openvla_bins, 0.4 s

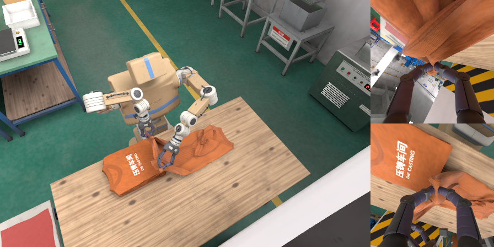R -225 77 1344, 4 72 70, 64 -55 53, 3, tips 0 -1 145, 0 18 145. L -133 240 1238, -49 86 9, 83 44 34, 0, tips 0 11 145, 0 -6 146. Base. Camera 2178, 1 -55 -83

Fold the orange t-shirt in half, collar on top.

126 129 128 128 128 128 1 128 128 128 128 128 128 126 129 128 128 128 128 0 128 128 128 128 128 128 128 128 128
